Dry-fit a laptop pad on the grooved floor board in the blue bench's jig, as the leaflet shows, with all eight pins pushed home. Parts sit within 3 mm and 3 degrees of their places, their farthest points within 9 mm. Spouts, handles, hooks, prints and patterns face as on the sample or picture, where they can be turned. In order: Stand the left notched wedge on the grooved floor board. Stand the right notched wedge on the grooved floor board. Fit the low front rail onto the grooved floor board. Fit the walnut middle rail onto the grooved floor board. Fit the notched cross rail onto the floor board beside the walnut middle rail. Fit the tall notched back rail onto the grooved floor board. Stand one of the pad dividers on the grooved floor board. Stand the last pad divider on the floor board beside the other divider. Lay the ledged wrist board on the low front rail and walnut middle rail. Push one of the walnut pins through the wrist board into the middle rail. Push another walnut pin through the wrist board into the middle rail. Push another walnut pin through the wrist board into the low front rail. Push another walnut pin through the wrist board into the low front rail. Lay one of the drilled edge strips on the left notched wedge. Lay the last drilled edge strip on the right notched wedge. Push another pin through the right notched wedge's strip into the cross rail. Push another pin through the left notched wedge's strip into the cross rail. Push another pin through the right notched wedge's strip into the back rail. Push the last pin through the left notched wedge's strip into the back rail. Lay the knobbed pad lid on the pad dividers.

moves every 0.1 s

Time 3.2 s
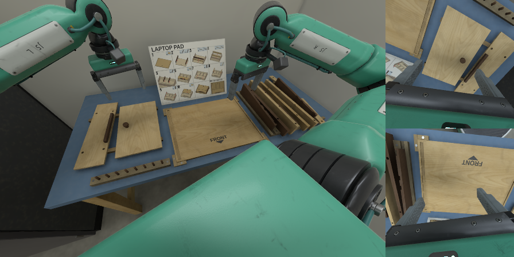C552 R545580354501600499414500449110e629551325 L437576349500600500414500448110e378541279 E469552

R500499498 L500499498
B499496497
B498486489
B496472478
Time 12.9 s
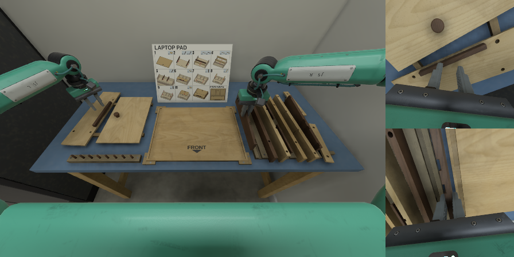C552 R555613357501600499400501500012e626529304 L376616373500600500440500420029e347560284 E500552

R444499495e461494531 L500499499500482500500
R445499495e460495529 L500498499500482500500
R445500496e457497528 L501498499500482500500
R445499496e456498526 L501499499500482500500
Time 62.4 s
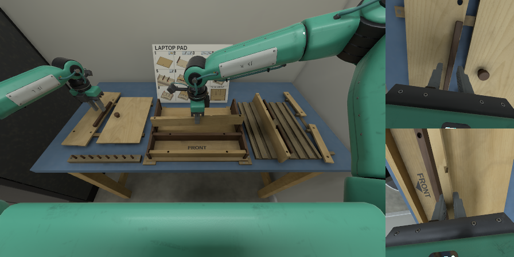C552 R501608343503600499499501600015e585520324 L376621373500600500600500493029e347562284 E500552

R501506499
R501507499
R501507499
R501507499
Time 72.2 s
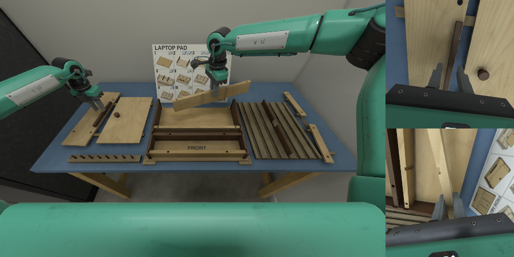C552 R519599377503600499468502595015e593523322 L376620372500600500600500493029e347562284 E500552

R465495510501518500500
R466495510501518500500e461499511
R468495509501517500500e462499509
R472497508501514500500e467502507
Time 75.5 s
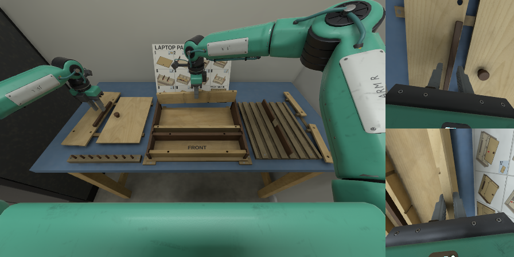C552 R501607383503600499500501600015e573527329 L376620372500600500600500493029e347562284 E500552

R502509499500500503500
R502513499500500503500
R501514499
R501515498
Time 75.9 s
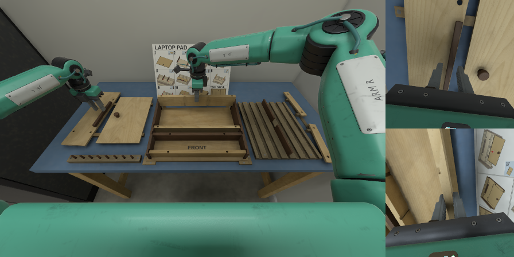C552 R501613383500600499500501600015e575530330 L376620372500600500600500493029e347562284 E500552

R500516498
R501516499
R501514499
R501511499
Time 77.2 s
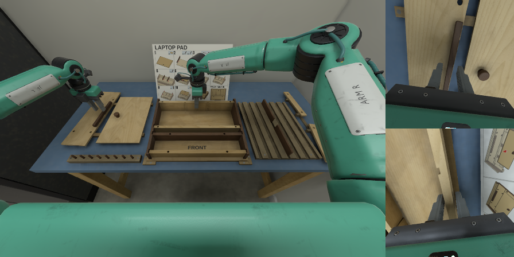C552 R501622382500600498500502600024e574535331 L376620372500600500600500493029e347562284 E500552

R501490499
R503480499500501500496
R513470498500505500500
R524466498500510500500
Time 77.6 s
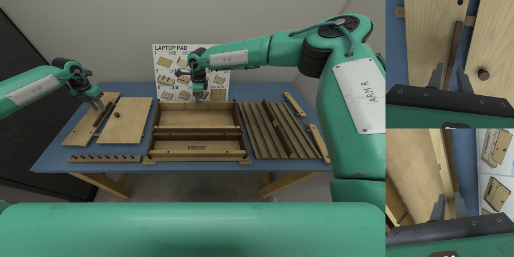C552 R503615382500600498503502600020e576531330 L376621372500600500600500493029e347562284 E500552

R534475498500515500500
R539489497500518500500
R541498497500519500500e527493490
R541499498500519500500e525493489
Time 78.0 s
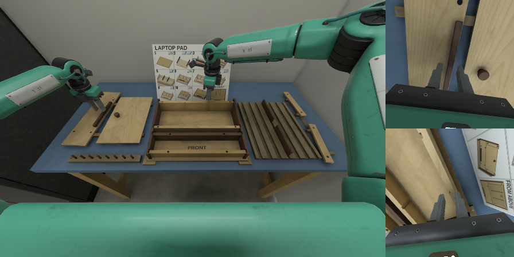C552 R516608382500600499524501597020e588525325 L376620373500600500600500493029e347562284 E500552

R541499497500519500500
R541499497500518500500
R541499497500518500500
R541499497500519499500
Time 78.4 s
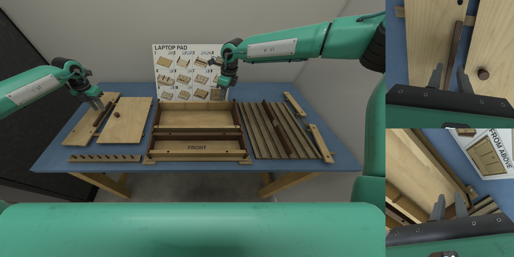C552 R534608381499600499549501587020e601523319 L376620373500600500600500493029e347562284 E500552

R541499497500519499500
R541499497500518500500e528509488
R541499497500518500500e528512488
R541500497500519500500e524507487
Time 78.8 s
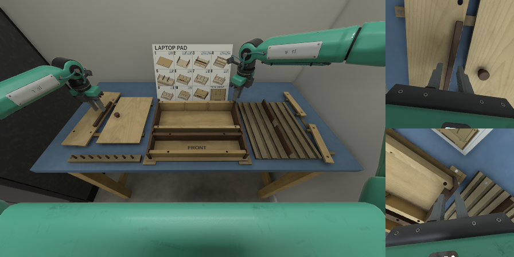C552 R553608381500600499574501567020e613525313 L376620373500600500600500493029e347562284 E500552

R541500498500519500500e522506486
R540499498500518500500e524512486
R541499497500518499500e523513486
R542499497500519499500e519507486
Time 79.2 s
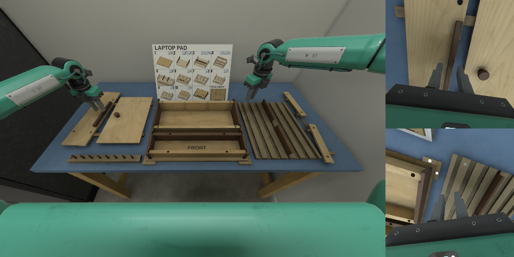C552 R568608380500600499588501548020e623528306 L376620373500600500600500493029e347562284 E500552

R541499498500519500500e518507486
R540499498500518500500e519513486
R540500497500518500500e518514486
R539503497500518500500
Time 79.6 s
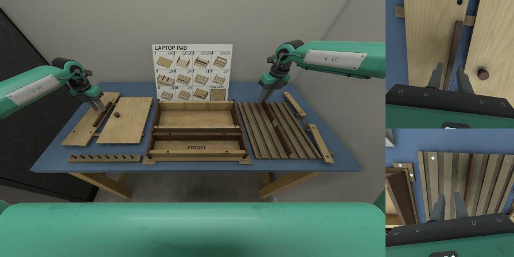C552 R588608379500600499598501518020e632533299 L376620373500600500600500493029e347562284 E500552

R533512498500515499500
R525523498500512499500
R514523499
R505517499500502500500
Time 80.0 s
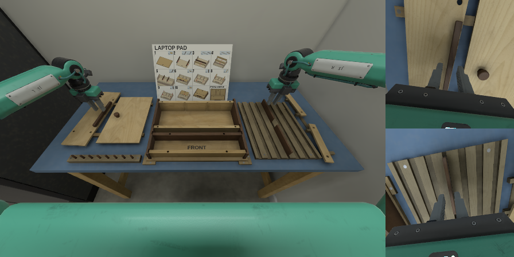C552 R598616379500600499600500500020e636537296 L376620373500600500600500494029e347562284 E500552

R501508499
hold
R500499499501500500500
hold
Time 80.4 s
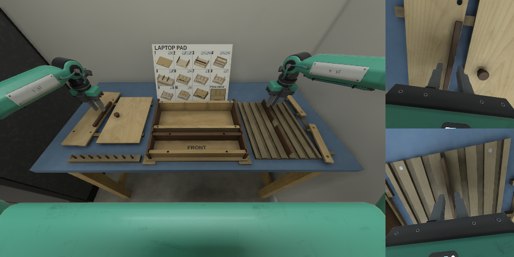C552 R599618379500600499600500500020e636538296 L376620373500600500600500493029e347562284 E500552

hold
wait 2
R499499499
hold
R499499499
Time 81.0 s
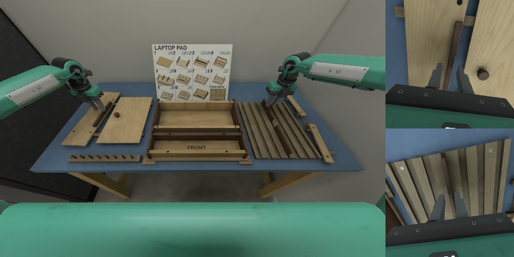C552 R598618379500600499600500500020e636538296 L376620373500600500600500493029e347562284 E500552

hold
hold
hold
R501505499
R501511498
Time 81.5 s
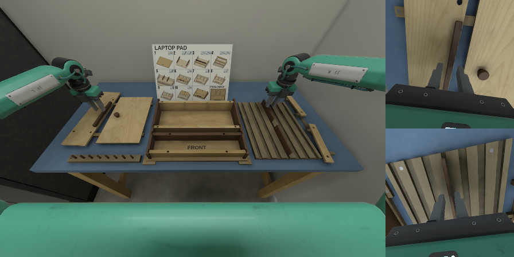C552 R598619379500600500600500500020e636538296 L376620373500600500600500493029e347562284 E500552

R501516498
R500518499
R500516499e499513505
R500510499e500513504
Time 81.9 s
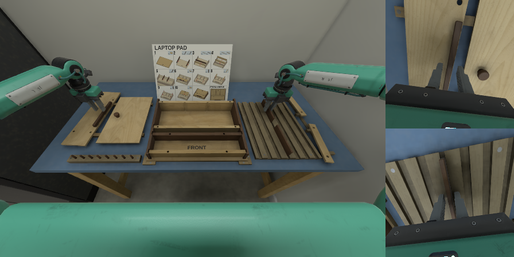C552 R598627379500600499600500500020e636542297 L376620373500600500600500493029e347562284 E500552

R501505499
hold
hold
R500498499500500500480
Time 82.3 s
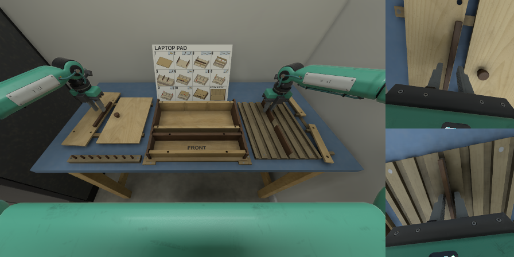C552 R599628379500600499600500500020e636544297 L376621373500600500600500493029e347562284 E500552

hold
hold
hold
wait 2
R500490499
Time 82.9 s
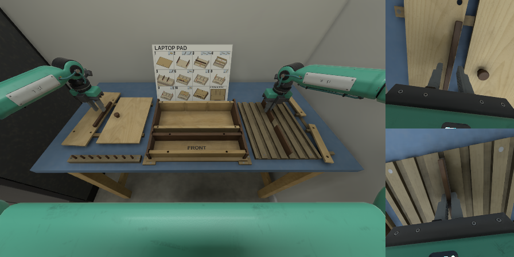C552 R599628379500600499600500500007e636544297 L376621373500600500600500493029e347562284 E500552

R499479499
R497463499
R493454498
R480453496
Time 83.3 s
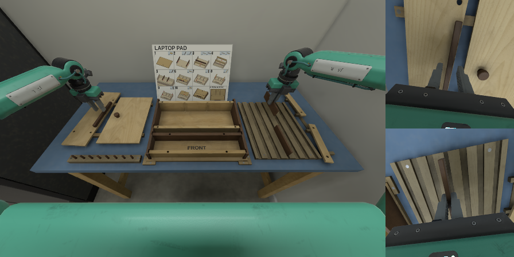C552 R596612379500600500600500500007e637539296 L376620373500600500600500493029e347562284 E500552

R466461494
R456476493e484483513
R449489492
R446496491
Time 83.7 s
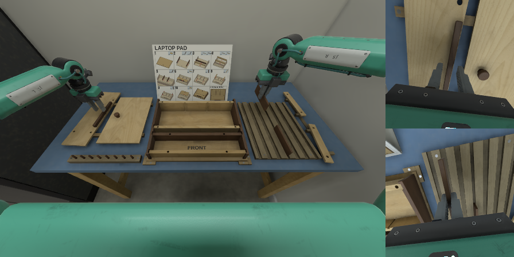C552 R577603376500600499600500500007e631532299 L376621373500600500600500493029e347562284 E500552

R446498491
R446499491
R446500491e471492523
R445499491e468491523
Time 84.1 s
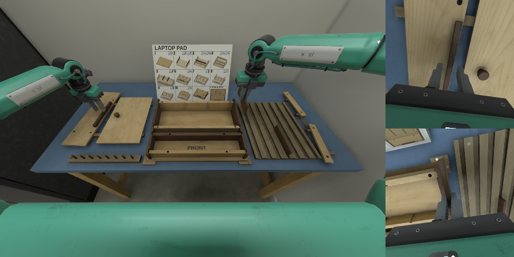C552 R553603372500600499600500500007e621529308 L376621373500600500600500493029e347562284 E500552

R445499491e467493522
R446499491
R447499491
R447499492
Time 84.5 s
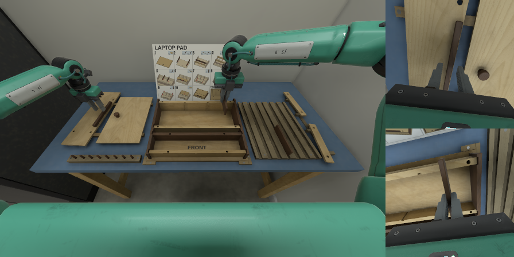C552 R532603369500600499600500500007e607526317 L376620373500600500600500493029e347562284 E500552

R446499492
R446499492e458497518
R447499491e456497516
R447499491e455500515
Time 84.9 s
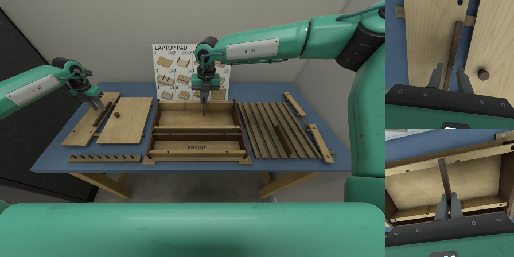C552 R506603366500600499600500500007e590524324 L376620373500600500600500493029e347562284 E500552

R448500491e455502513
R453504493e457504511
R461509494
R476512496
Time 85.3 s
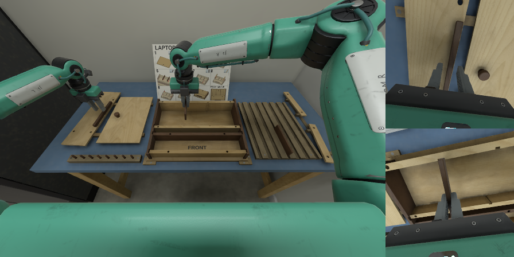C552 R487606363500600499600500500007e573525329 L377620373500600500600500493029e347562284 E500552

R491512497
R500508498
R502504499
hold
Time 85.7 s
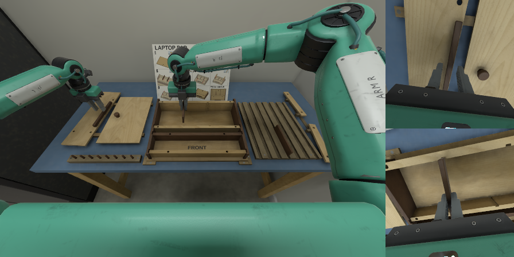C552 R486609363500600499600500500007e570528330 L376620373500600500600500493029e347562284 E500552

hold
hold
hold
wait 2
R502499499
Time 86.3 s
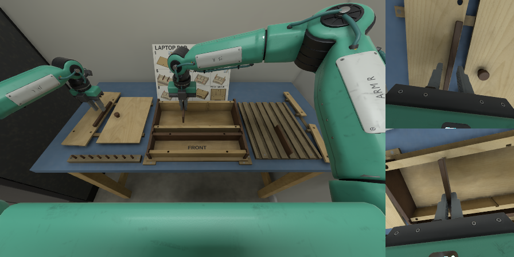C552 R486609363500600499600500500007e570528330 L376620373500600500600500493029e347562284 E500552

hold
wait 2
R502500498
R502502498
R501505499
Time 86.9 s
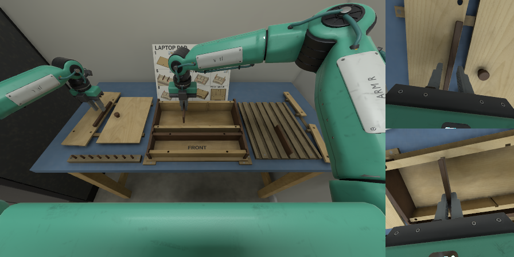C552 R486609363500600499600500500007e571528330 L376620373500600500600500493029e347562284 E500552

R501507499
R501509499
R501509498
R501509498
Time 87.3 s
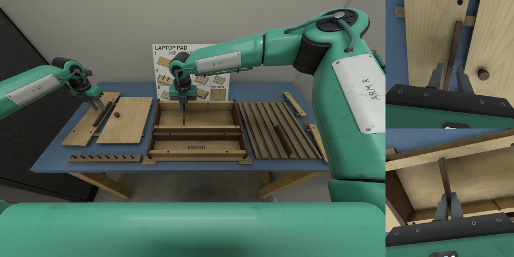C552 R486613363500600499600500500007e570530331 L376620373500600500600500493029e347562284 E500552

R501507499
hold
R501501499
R501499499
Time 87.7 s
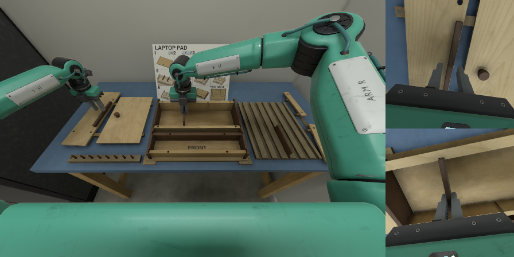C552 R486616363500600499600500500007e570531331 L376620373500600500600500493029e347562284 E500552

hold
R501499499
R501504499
R501510499
R501515499
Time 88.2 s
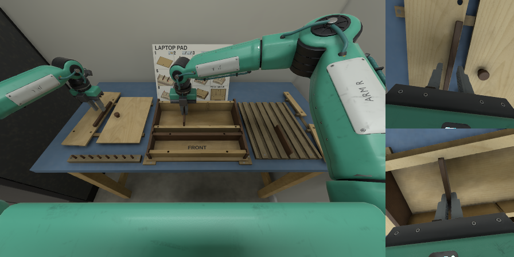C552 R486618363500600499600500500007e570532331 L376620373500600500600500493029e347562284 E500552

R501516499
R501515499
R501513499
R501510499
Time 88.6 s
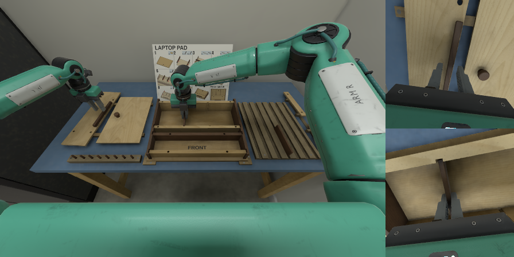C552 R486625363500600499600500500007e569536332 L376620373500600500600500493029e347562284 E500552

R501506499
R501502499
hold
hold
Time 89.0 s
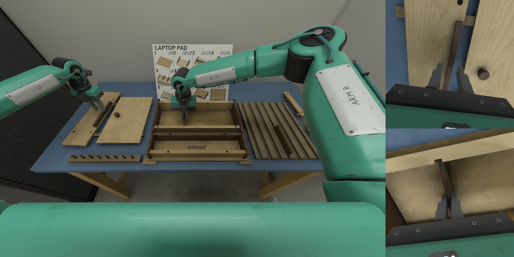C552 R486626363500600499600500500007e569537333 L376620373500600500600500493029e347562284 E500552

R501500499500500500510
hold
hold
hold
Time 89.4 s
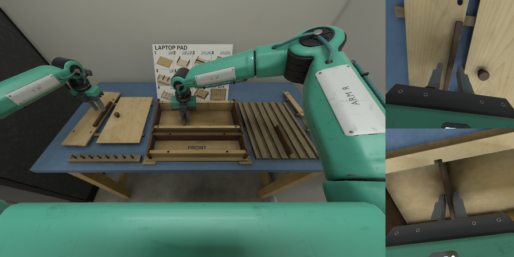C552 R486627363500600499600500500017e569537333 L376620373500600500600500493029e347562284 E500552

R501494499
R501486499
R503474498
R507460497
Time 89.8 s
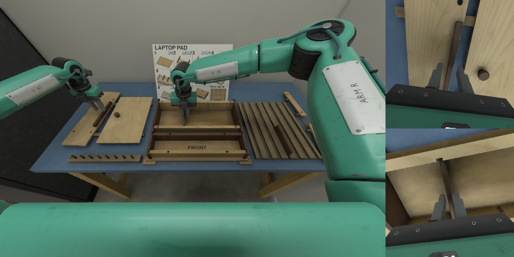C552 R487619362500600499600500500017e570534332 L377620372500600500600500493029e347562284 E500552

R517455495500500500503
R530461490e528476488
R541473488
R548486486
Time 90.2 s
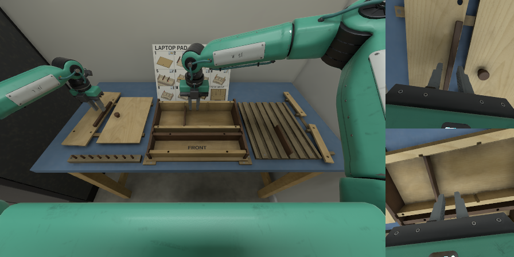C552 R500604359500600500600500500020e582524327 L377620373500600500600500493029e347562284 E500552

R552495485
R552498484
R552499484
R552500484e544500477
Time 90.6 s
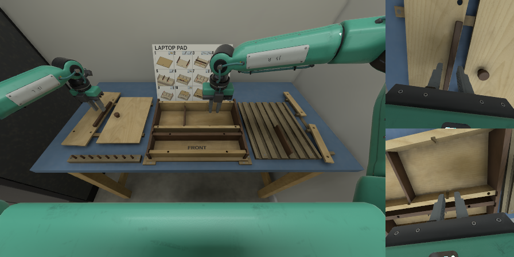C552 R522604353500600500600500500020e603523318 L376620373500600500600500493029e347562284 E500552

R552499485
R552499485
R552500484
R552499484
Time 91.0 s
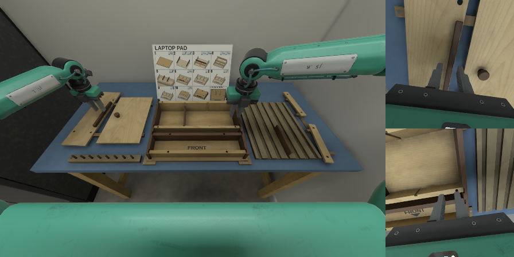C552 R541604347500600500600500500020e622525306 L376621373500600500600500493029e347562284 E500552

R552499485e538509465
R552500485e535509463
R551500485
R551499485
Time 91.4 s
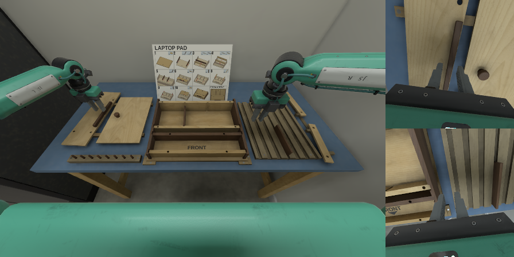C552 R566604341500600500600500500020e639529289 L376620373500600500600500493029e347562284 E500552

R552499484
R551500485
R550503485e523520458
R549508486e520527460
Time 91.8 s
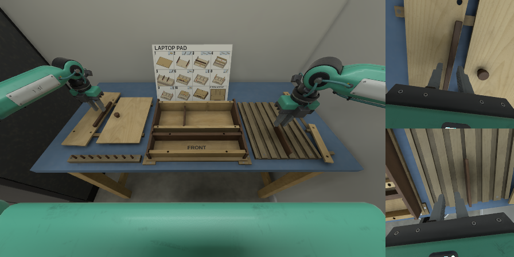C552 R588605335500600499600500500020e651539269 L376620373500600500600500493029e347562284 E500552

R542517488e516529466
R530528491
R516529495
R506522498
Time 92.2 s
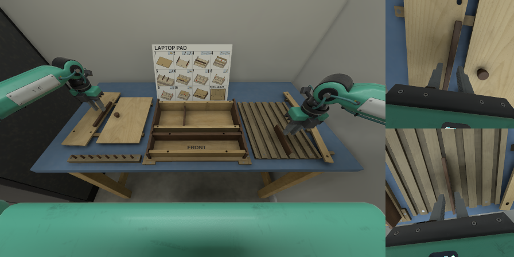C552 R599616331500600499600500500020e656549258 L376620373500600500600500493029e346562284 E500552

R501512499
R499504499
R499500499
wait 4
R499499499
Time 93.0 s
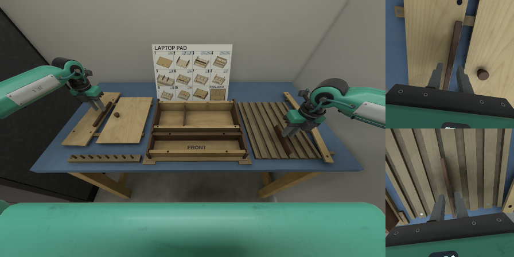C552 R599618332500600499600500500020e656549259 L376620373500600500600500493029e347562284 E500552

hold
hold
hold
R500505499
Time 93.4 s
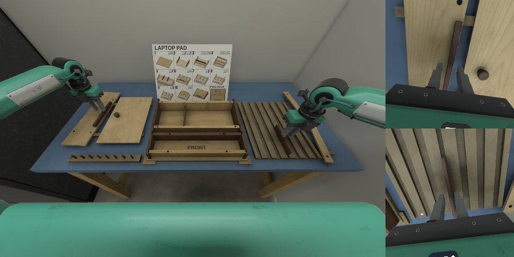C552 R599618332500600499600500500020e656549259 L376620373500600500600500493029e347562284 E500552

R500511499
R500516499
R500518500
R500516499e499506505
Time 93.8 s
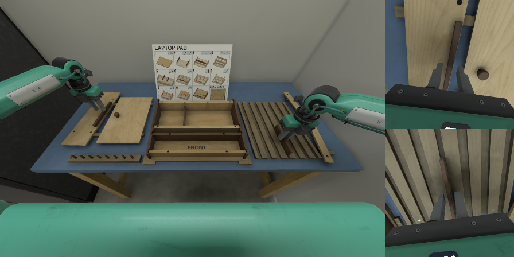C552 R599624332500600499600500500020e656550260 L376620373500600500600500493029e347562284 E500552

R500511499
R500505499
hold
hold
R500499499501500500480
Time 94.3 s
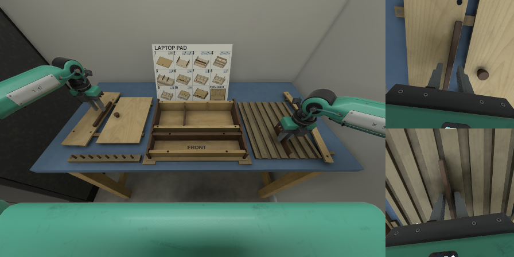C552 R599627332500600499600500500020e656552261 L376620373500600500600500493029e347562284 E500552

hold
hold
hold
hold
hold
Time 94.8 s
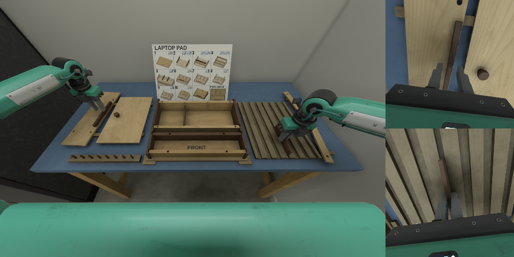C552 R599627332500600500600500500007e656552260 L376620373500600500600500493029e347562284 E500552

R500491499
R500480499
R497466500
R492456502
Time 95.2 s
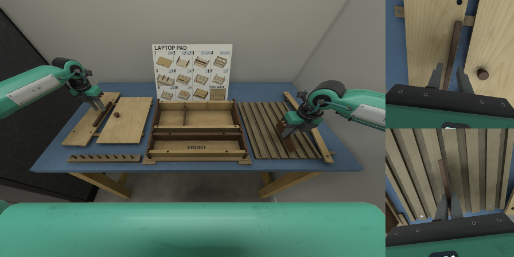C552 R598617332500600500600500500007e656551259 L376620373500600500600500493029e347562284 E500552

R480456507
R468464511
R458478515e482474542
R453490517
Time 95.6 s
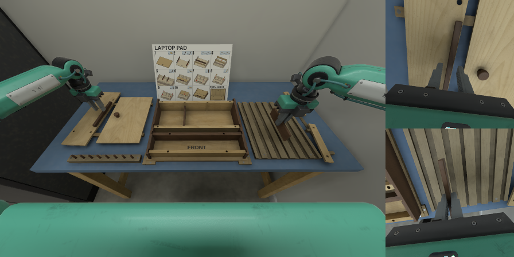C552 R583604338501600500600499500007e652543270 L376620373500600500600500493029e347562284 E500552

R451496518
R450499518
R451500518e467485547
R451500518e464486545
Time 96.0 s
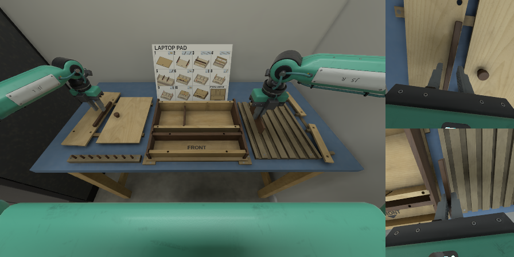C552 R562604346501600500600499500007e639535290 L376620373500600500600500493029e347562284 E500552

R451499518e463489542
R451500518e461492540
R451500518
R451499518
